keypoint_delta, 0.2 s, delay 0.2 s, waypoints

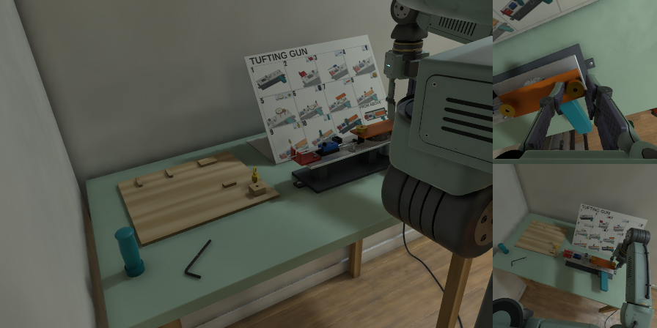R 361 337 874, 0 100 1, 100 0 10, 33. Base. Camera 457, -4 46 89, 100 9 0

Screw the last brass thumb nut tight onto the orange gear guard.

R500501501533499499466499498 B500500500
